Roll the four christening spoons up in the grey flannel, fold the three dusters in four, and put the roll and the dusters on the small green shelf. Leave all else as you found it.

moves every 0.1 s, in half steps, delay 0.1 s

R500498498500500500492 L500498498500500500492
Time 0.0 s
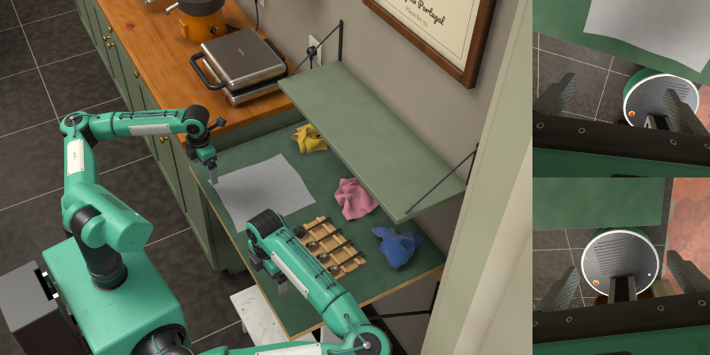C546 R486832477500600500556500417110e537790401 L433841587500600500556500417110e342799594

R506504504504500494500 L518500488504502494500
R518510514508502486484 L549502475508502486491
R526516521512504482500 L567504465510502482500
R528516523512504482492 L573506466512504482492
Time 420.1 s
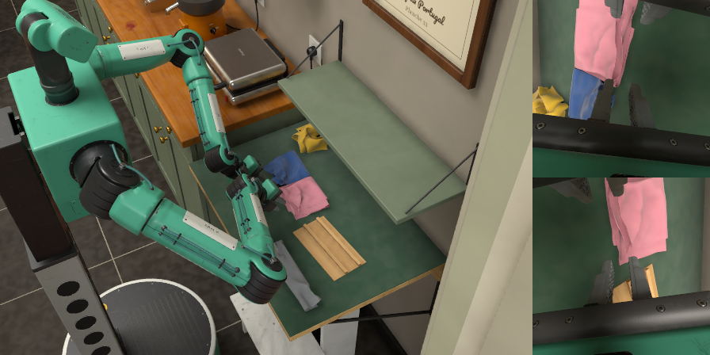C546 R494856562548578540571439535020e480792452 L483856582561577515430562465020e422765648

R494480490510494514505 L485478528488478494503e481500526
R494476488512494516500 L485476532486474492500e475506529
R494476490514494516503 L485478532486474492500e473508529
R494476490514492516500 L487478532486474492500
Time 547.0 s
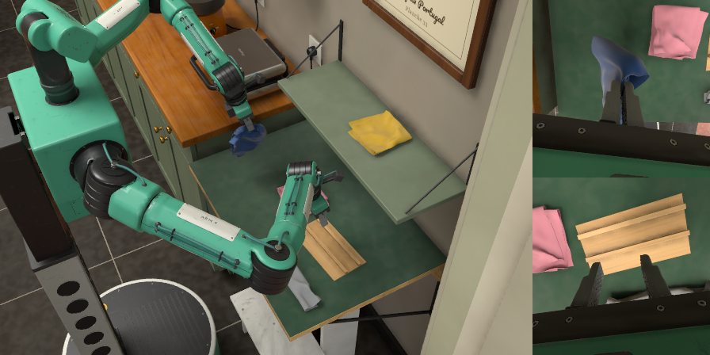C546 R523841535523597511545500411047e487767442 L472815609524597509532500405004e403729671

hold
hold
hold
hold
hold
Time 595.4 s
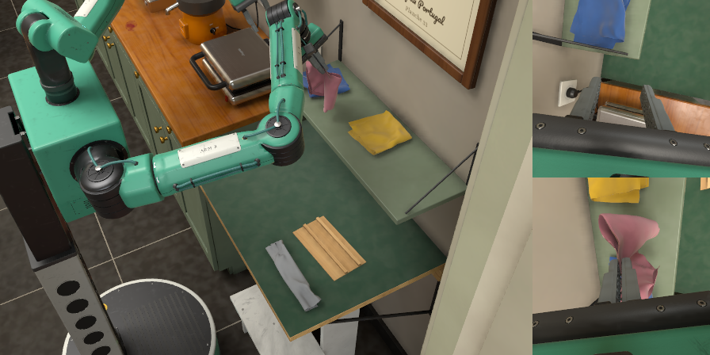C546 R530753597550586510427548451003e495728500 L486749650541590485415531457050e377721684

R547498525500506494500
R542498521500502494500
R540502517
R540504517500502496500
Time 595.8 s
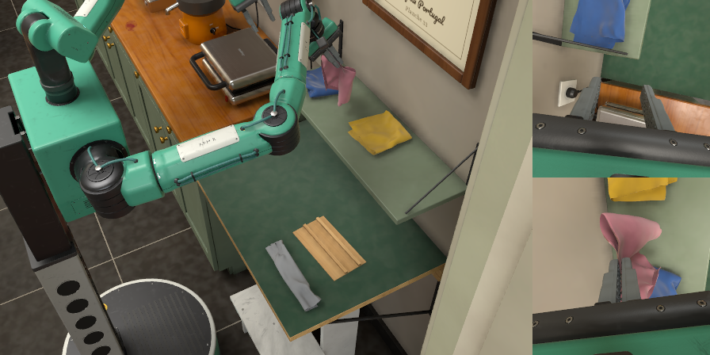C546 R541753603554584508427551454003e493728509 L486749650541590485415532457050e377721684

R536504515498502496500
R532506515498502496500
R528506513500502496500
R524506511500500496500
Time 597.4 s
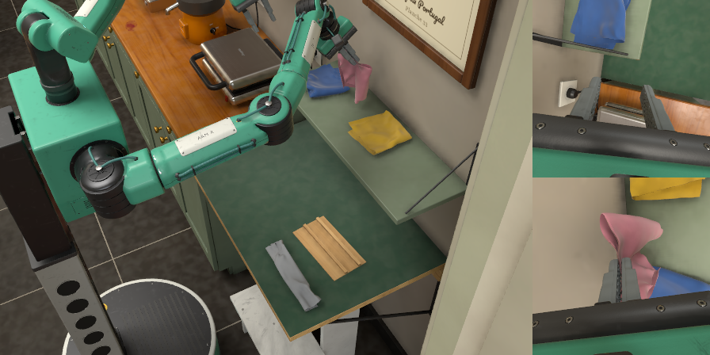C546 R552756608557582505429553454003e490729519 L487749650541590485415531457050e377721683

hold
hold
hold
hold
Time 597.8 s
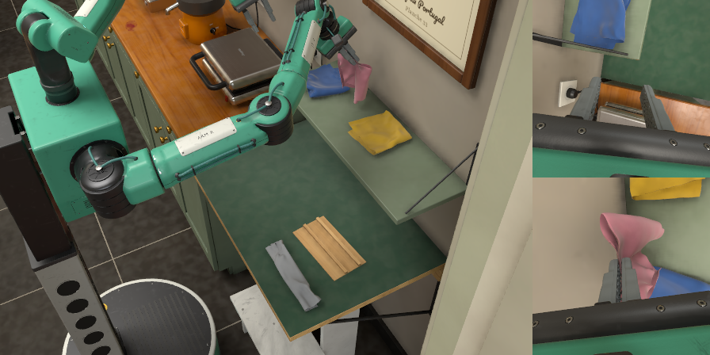C546 R552756608557582505429553454003e490729519 L487749650541590485415532457050e377721683

hold
hold
hold
hold
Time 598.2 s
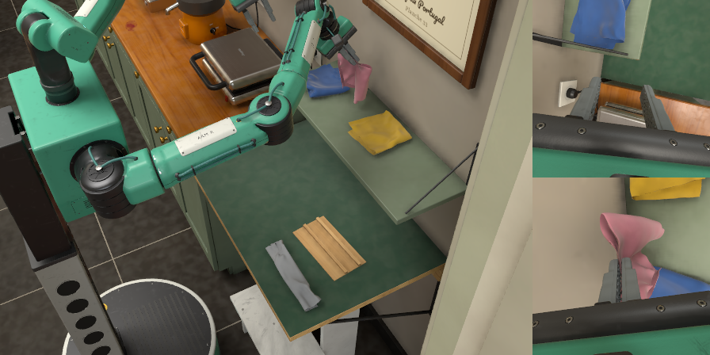C546 R552756608557582505429553454003e490729519 L487749650541590485415531457050e377721683

hold
hold
hold
hold
R514500498
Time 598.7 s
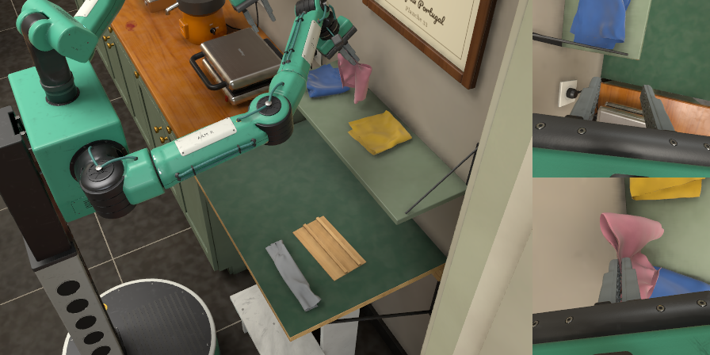C546 R552756608557582505429553454003e490729519 L487749650541590485415531457050e377721683

R526500501
R524502501502500498500
R514504500502500496500
R502510494
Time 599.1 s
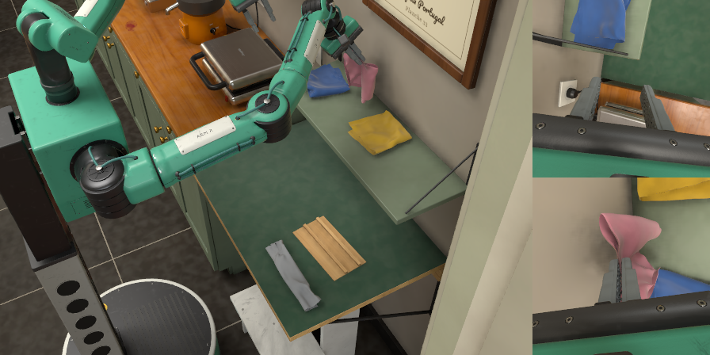C546 R557757609558582506429554454003e489730521 L487749650541590485415531457050e377721683

R490516490
R482522488
R478524486
R472526483502500498500
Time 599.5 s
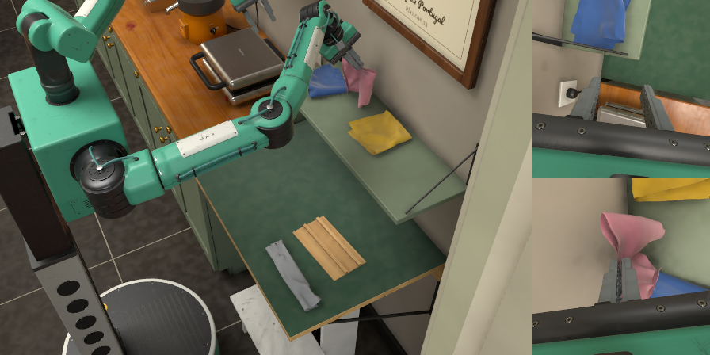C546 R555761608558581506429554455003e490732519 L486749649541590485415532457050e377721683

R468524481e513514474
R466522479502502496500e511512472
R464522479502502496500e509516470
R466524481502500498500
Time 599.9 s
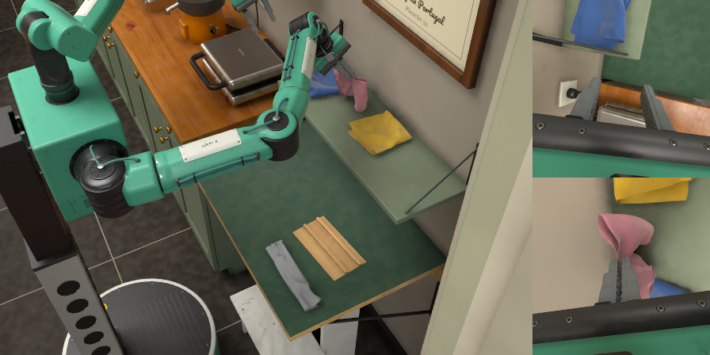C546 R548767604561579507431557456003e493735512 L486749649541590485415532457050e377720683

R470524481502500498500
R472524483502500498500
R472524483502500498500
R472524483502500498500
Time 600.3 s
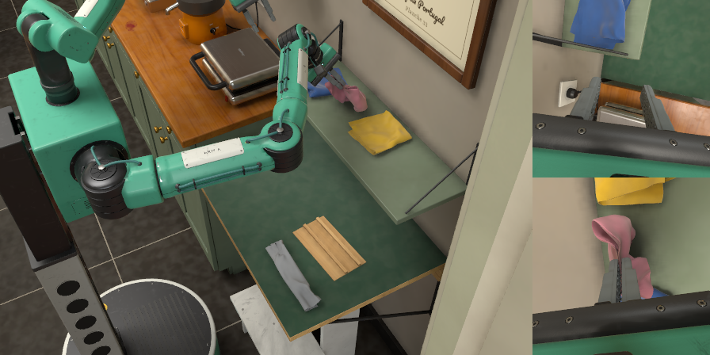C546 R542772601562578508432559456003e495739506 L487749649541590485415531457050e377721683

R476522483
R476522485502500498500
R476524487502500496500
R476524485e502508488
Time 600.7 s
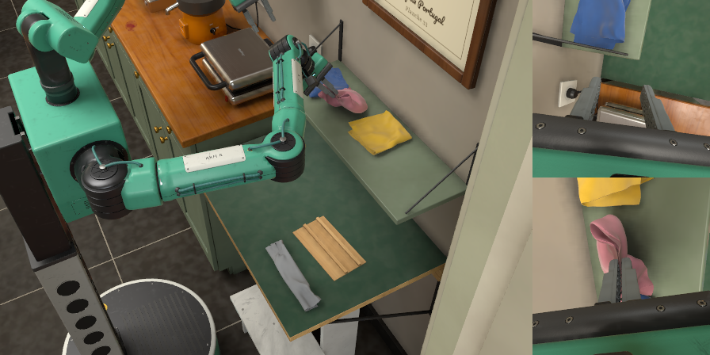C546 R536778598563577509433560457003e496743501 L487749649541590485415531457050e377721683

R478522486500500498500
R478522488502500498500
R480524488502500498500
R484520490
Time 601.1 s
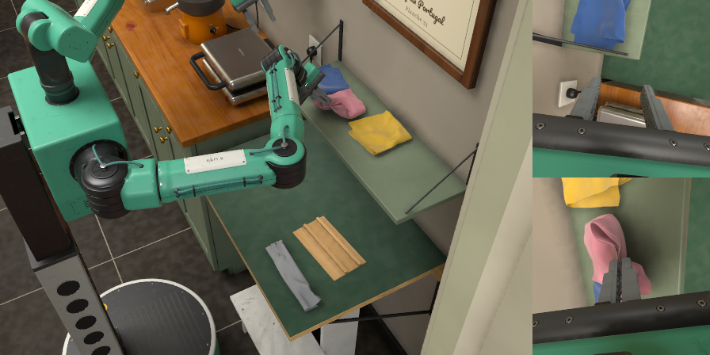C546 R532783596565575510434562457003e497745498 L486749649541590485415532457050e377721683

R484520490500500498500
R486518492502502496500
R488514492
R492508494
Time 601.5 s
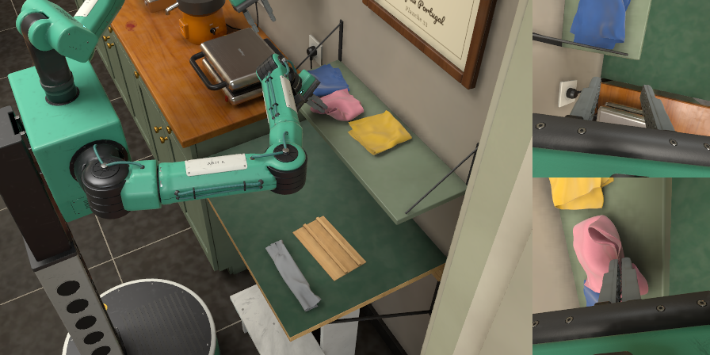C546 R529788595566574510435564458003e497748497 L487749649541590485415531457050e377721683

hold
hold
hold
R498498498500498498510
R498498498500498498506
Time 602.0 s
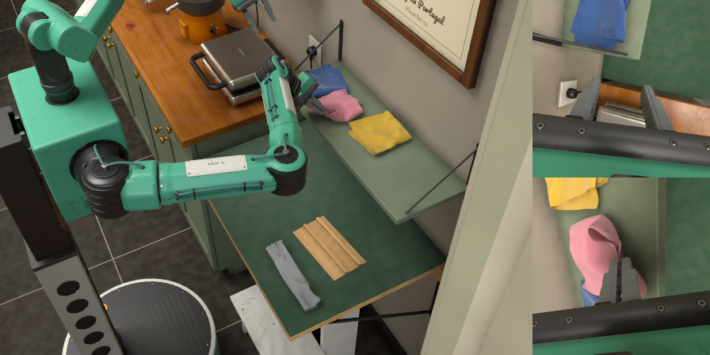C546 R528789594566574510435564458003e497749496 L487749649541590485415531457050e377721683

R498498498500500500500
hold
hold
hold
R498498496502500500510
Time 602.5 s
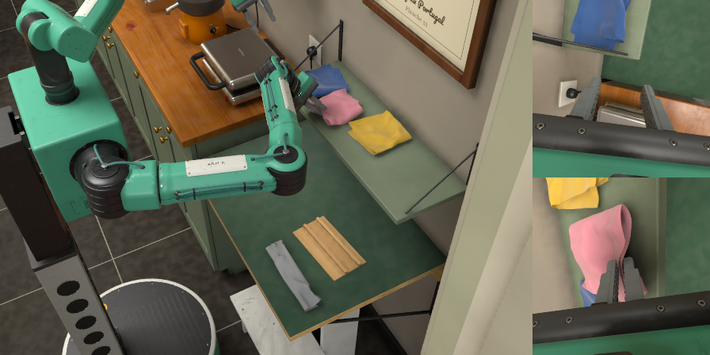C546 R528789594567574510436564458008e497749496 L487749649541590485415531457050e377721683

hold
R500500496500500500500
hold
R498498498
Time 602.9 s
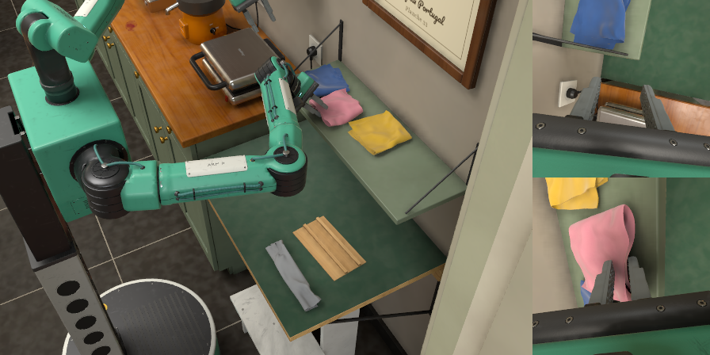C546 R528789594567574510436564458018e497749496 L487749649541590485415532457050e377721683

hold
R496498496
R490498494
R484498490
R478498486500500502500
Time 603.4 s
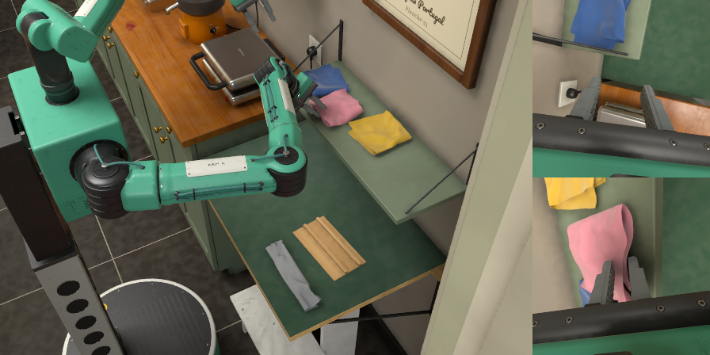C546 R527789594567574510436564458018e497749496 L487749649541590485415531457050e377721683

R474498483e500498498
R472498483498500502500e500496498
R472494485498500502500e500498500
R472488485498500504500e500496500
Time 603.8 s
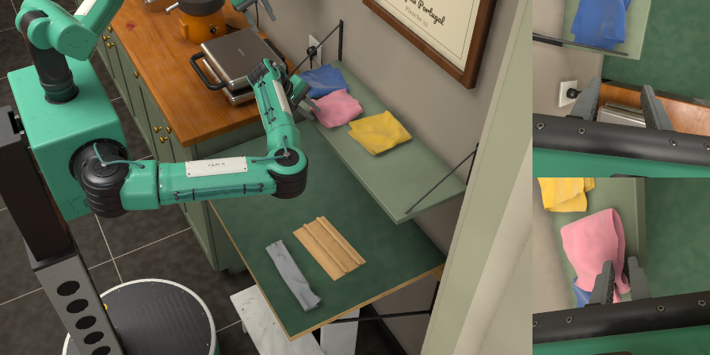C546 R522789591565575510435563457018e497749494 L487749649541590485415532457050e377720684

R476476485498500506500e502486496
R480468488498500506500e500484500
R484466490494494506500
R490464492490484506500
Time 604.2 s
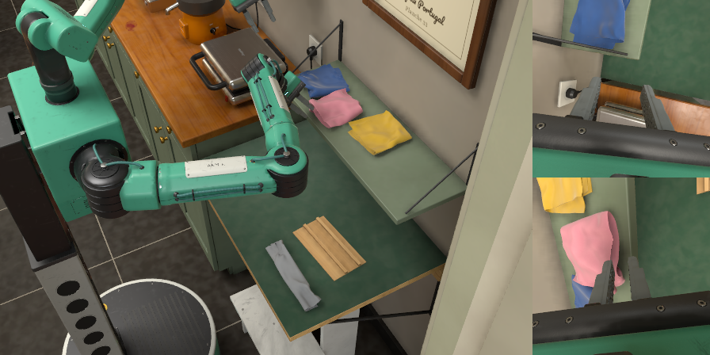C546 R517783589563578509433559456018e497747493 L487748649541590485415532457050e377720683

R494466490488478508500
R500456492488476508500
R500456492488474506500
R500452490488474506500
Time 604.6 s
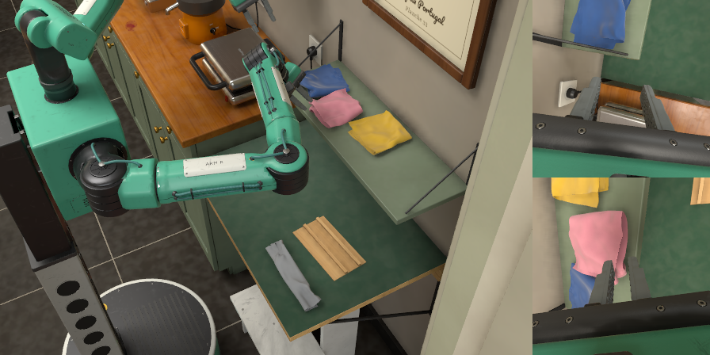C546 R516775587557582511439551440018e498741490 L487749649541590485415531457050e377720684

R500448488488474506500e498466486
R502446488488474506500e498464488
R500456490490480506500
R500476494
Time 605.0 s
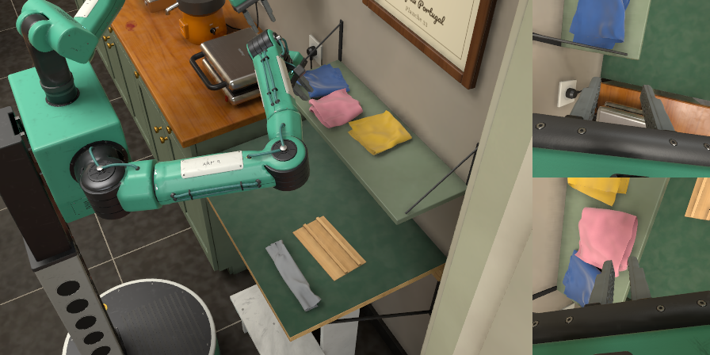C546 R517765586551585515450543424018e498735487 L487748649541590485415531457050e377721683

hold
hold
hold
hold
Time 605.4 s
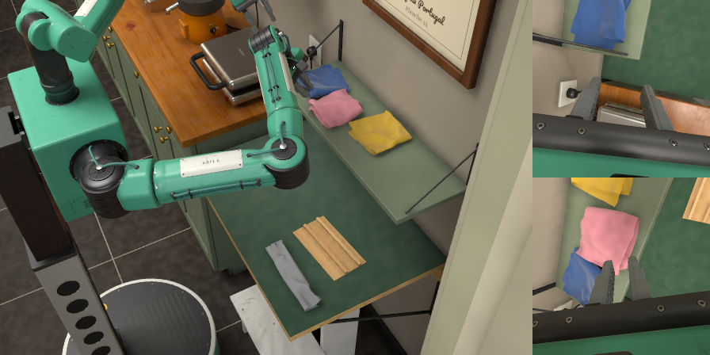C546 R517763585550586514451541423018e498733487 L487749649541590485415531457050e377721683

R494494496494488502500 L484502486500500504500
R492490494486476504500 L472506477500500506504
R492488494484474504500 L467508473500500508500
R492490494484474504500 L467510473498500508500
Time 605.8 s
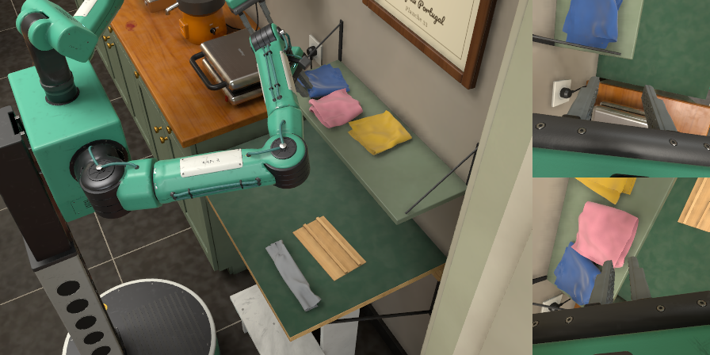C546 R516762585546587514460535415018e498732487 L483750647538591485415529457054e376721684

R492490494486474504500 L471512473498500508500
R494490494486472504500 L473512473498500508504
R494492494484472504500 L473512473498500508500
R492494494484474504500 L473514473498500508500e500498500
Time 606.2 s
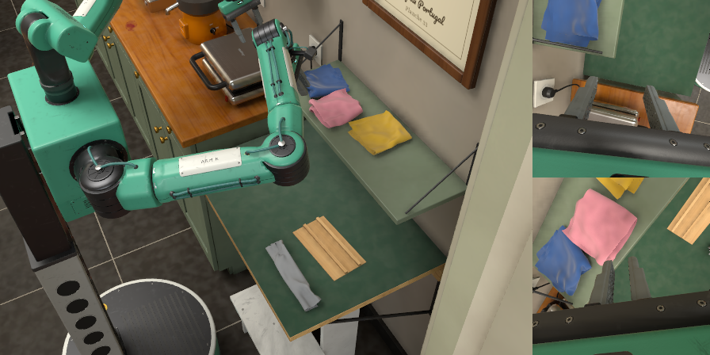C546 R515761584541590513478524405018e497730487 L477753641533593484413523456058e375721684

R490496496484474504500 L475514473498500508500
R490496496484472504500 L475514473498498508504
R492498494488472504500e498490500 L477516473500500506500
R494498494492470502500e500498492 L477516475500500506500
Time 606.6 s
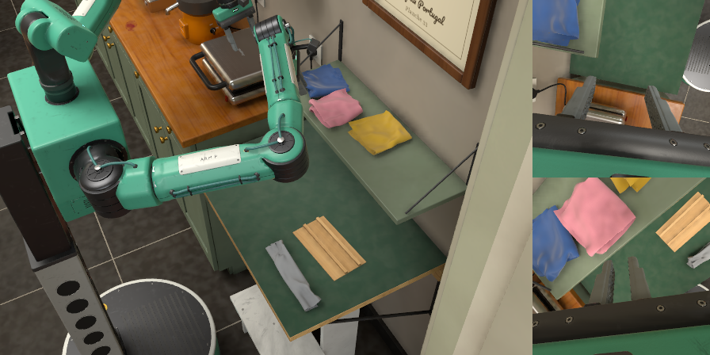C546 R513760584536593510498511401018e497728488 L471756636527595483412517455062e374721685

R494498492494470502500 L479516474498500506500
R492498492494470502500 L479518474498500504504
R494498492494470502500 L479520474498500504500
R494498492492470502500 L481520474498500506500
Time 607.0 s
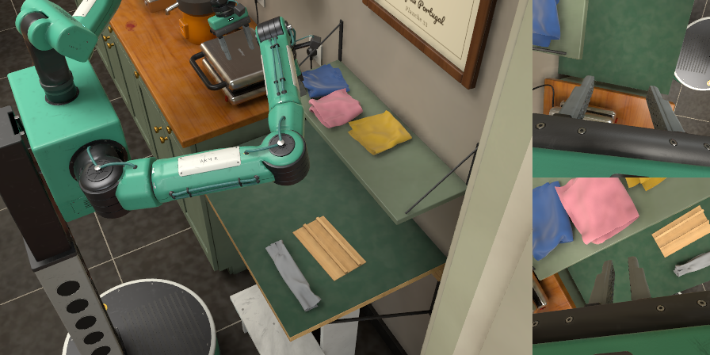C546 R512760583532594513521506402018e497728485 L467761631524595482412514455066e373722685

R494498494492470504500 L483520474498500506500
R494498494494470504500 L483522474498500506504
R494498492494470502500e500500492 L483524474500500506500
R492498492494472502500e500498496 L483522476500500504500
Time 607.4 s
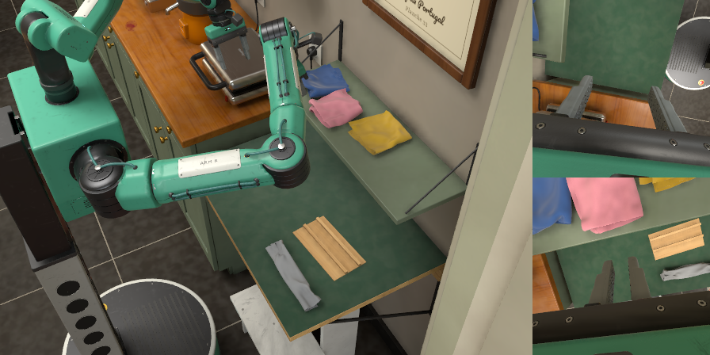C546 R511760581527595515543502410018e497729484 L464766625520596480411509455070e374724685

R496498494496482502500e500500498 L488512484498500502500
hold
R498498498
hold
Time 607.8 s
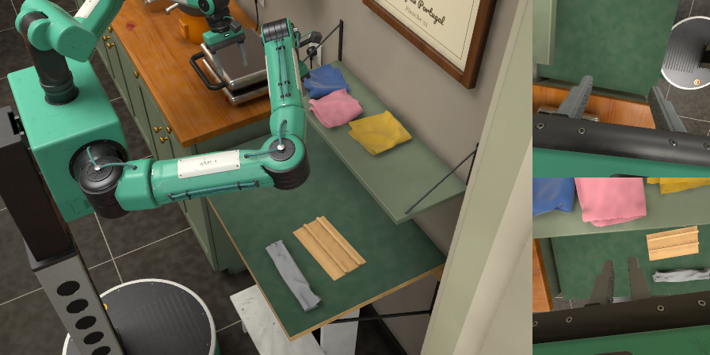C546 R511760581524596515553500415018e497728482 L462769623518596480411507455070e375725685

hold
B500494500
B500484500
B500473500
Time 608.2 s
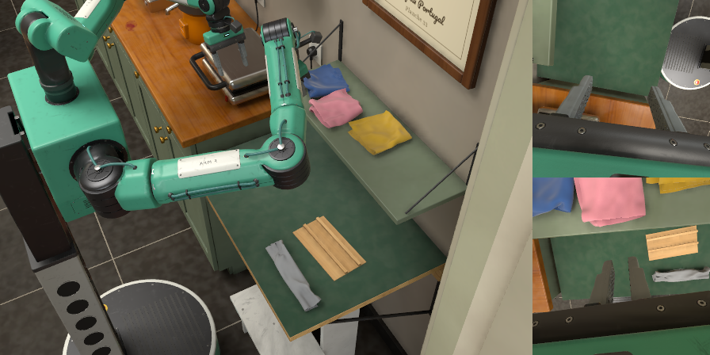C546 R511760580525596515552500415018e498728481 L462769622519596479411508455070e375725684

B500462500
B500453500
B500445500
B500440500
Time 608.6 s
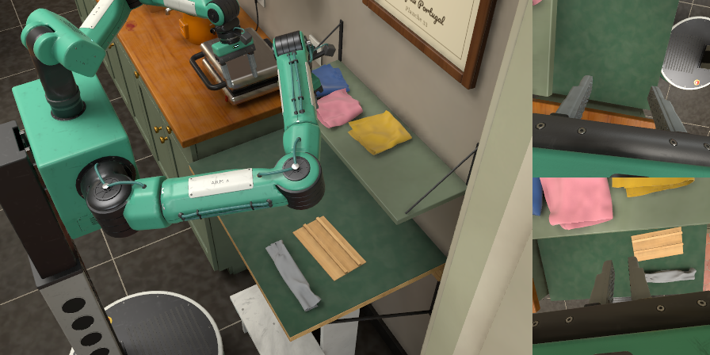C546 R520760563524596515552500415018e505728467 L471768605518596480411508455070e383725670

B500437499
B500435499
B500434500
B500437500
